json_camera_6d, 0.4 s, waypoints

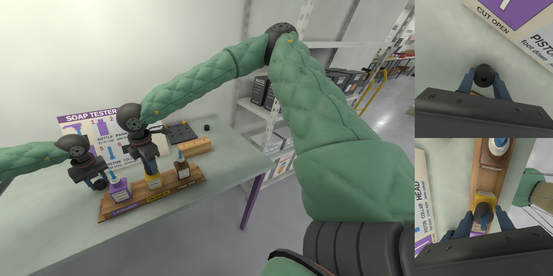R -217 110 528, -1 81 58, 77 38 -52, 50. L -467 200 602, 0 82 57, 69 -41 59, 39. Base. Camera 540, 1 -82 -58
{"right": {"position": [-0.217, 0.110, 0.528], "rotation": [0.643, -0.442, 0.626, 0.766, 0.376, -0.521], "gripper": 0.050}, "left": {"position": [-0.467, 0.200, 0.602], "rotation": [-0.721, -0.398, 0.568, 0.693, -0.413, 0.591], "gripper": 0.039}, "base": [0.000, 0.000, 0.000]}

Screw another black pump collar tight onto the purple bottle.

{"right": {"position": [-0.206, 0.044, 0.510], "rotation": [0.539, -0.488, 0.686, 0.842, 0.316, -0.437], "gripper": 0.050}, "left": {"position": [-0.440, 0.137, 0.543], "rotation": [-0.846, -0.311, 0.434, 0.534, -0.484, 0.693], "gripper": 0.031}, "base": [0.000, 0.000, 0.000]}
